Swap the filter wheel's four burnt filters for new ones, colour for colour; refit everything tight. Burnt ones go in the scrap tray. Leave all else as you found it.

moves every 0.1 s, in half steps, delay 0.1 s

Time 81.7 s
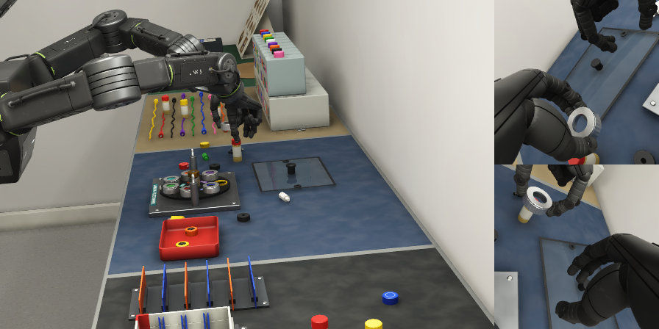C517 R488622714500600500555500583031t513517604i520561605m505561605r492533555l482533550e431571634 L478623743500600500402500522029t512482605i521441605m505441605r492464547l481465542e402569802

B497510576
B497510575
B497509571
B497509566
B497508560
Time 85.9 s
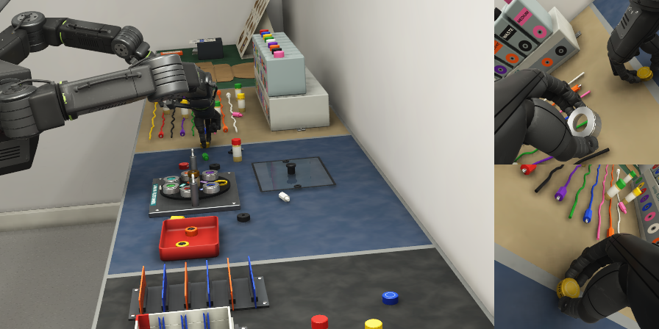C517 R461647791500600500511500599019t512523604i520555605m505555605r492534553l482533548e447583697 L437623812500600500403500474029t514482605i520441605m505441605r492464547l481465542e343569829

R498490499i499493498r500500498l500500498 L521498526500522500500
R498476499r500500498l500500498 L535500545500534500500t500484497i499509498
R498460499 L542500555501542498500
R498438499500502500500t502510498r500500498l500500498 L540498551501540498500
R501420503500508500500e492458502 L531498540501532498500
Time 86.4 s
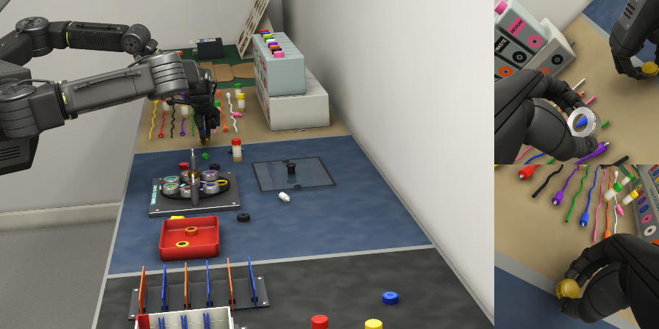C517 R460644791500600500511500599019t512522604i520554605m505554605r492534550l482533545e447582696 L443622819499600500400499493029t513482605i520441605m505441605r492464547l481465542e346574829

R507412514500530500500 L517498521501520498500
R513416531500552500500r499501499l500501499 L506498509
R518438541500570500500
R519458547501576498500
R519474544499572497500t501512496i499493498m500496498r500501499l500501499e461484572
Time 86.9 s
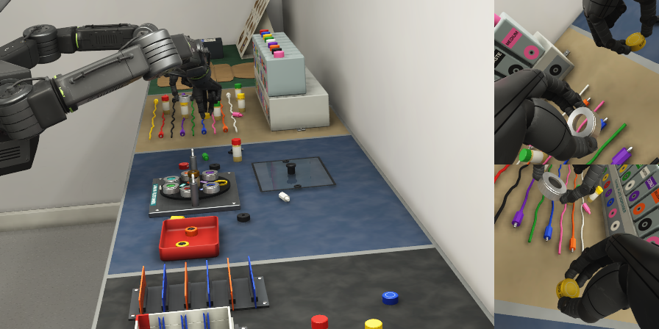C517 R463627795499600500537501593019t513522604i520554605m505554605r492534548l482534543e442570701 L447622824500600500400500508029t512482605i520441605m505441605r492464547l481465542e350578828

R518482538499564497500t502514496i498492498m500495498e463500569
R513488528501550498500r500501499e468504558
R509492518501536498500r500501499
R503494509501520498500t501512497i499492498 L498498496
Rt501509498i499493498m500497499
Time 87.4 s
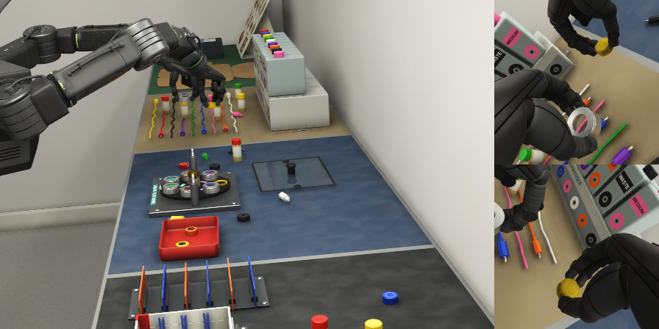C517 R467623804500600500575500566018t513523604i520554606m505554604r492535547l482535543e434567714 L447622825500600500400500508029t512482605i520441605m505441605r492464547l481465542e350578828

hold
Ri499494498
hold
R499498497
hold
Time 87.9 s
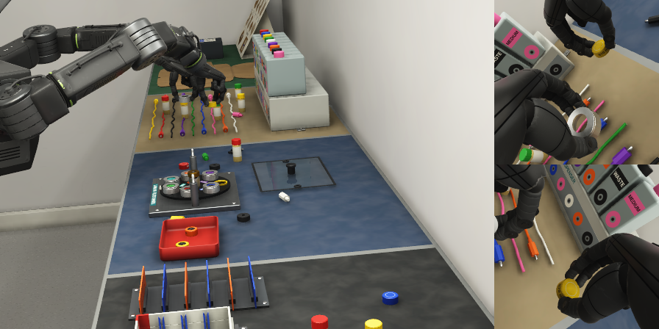C517 R467622805500600500577500564019t513522604i520554605m505554604r492536547l482535542e433567715 L447622824500600500400500508029t512482605i520441605m505441605r492464547l481465542e349578829

L499498497
hold
L501496496
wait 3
R498498496500502500500
B498496500
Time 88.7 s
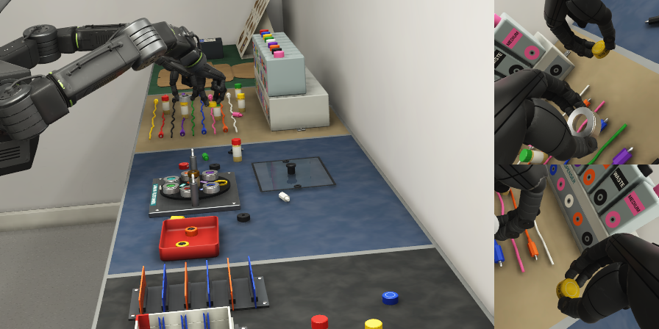C517 R467622805500600500577500564019t513522604i520554605m505554604r492536547l482535542e433567715 L448622824500600500400500508029t512482605i520441605m505441605r492464547l481465542e350578828

Lt502484496 B494489500
R499498494 B489481500
B485474500
L498496492 B481466499
B477460499
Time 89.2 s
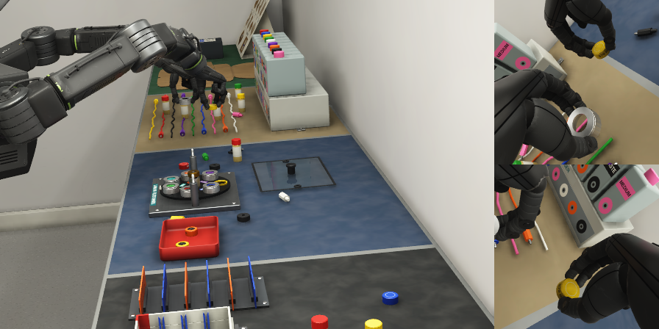C517 R468622794500600500578500563019t513522604i520554605m505554604r492536547l482535542e434567707 L448622814500600500400500508029t513482605i520441605m505441605r492464547l481465542e350578820

B474455500
B471450500
B469446500
B468443499
B467441499
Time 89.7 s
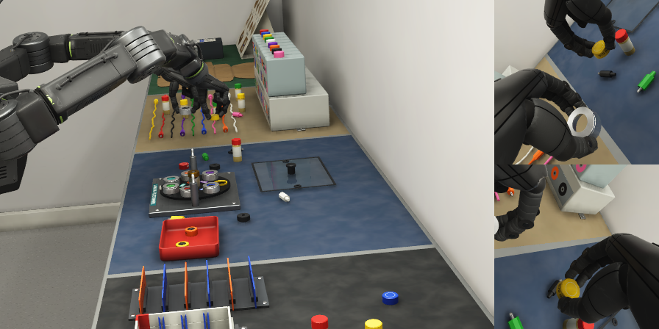C517 R470622763500600500578500563019t513522604i520554605m505554604r492536547l482535542e436567677 L451622783500600500400500508029t513482605i520441605m505441605r492464547l481465542e353578790

B466441499
B466441500
B466442500
B468444500
B470447499
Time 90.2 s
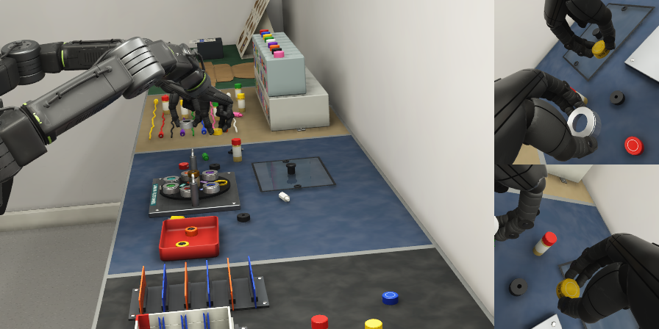C517 R473622725500600500578500563019t513522604i520554605m505554604r492536547l482535542e439567640 L454622745500600500400500508029t513482605i520441605m505441605r492464547l481465542e356578753

B472451499
B475456500
B478462500
B482468500
B486475499
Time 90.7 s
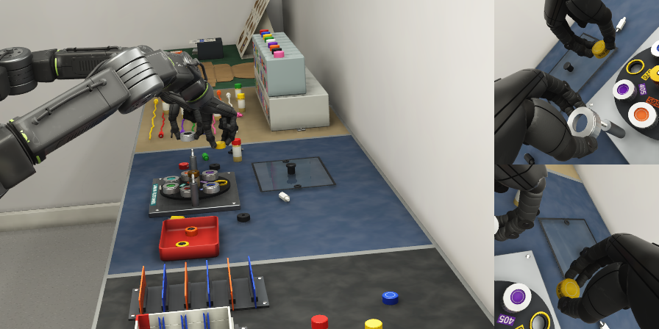C517 R475622696500600500578500563019t513522604i520554605m505554604r492536547l482535542e441567610 L456622716500600500400500509029t513482605i520441605m505441605r492464547l481465542e358578723

B490483500
B494491500
hold
hold
hold
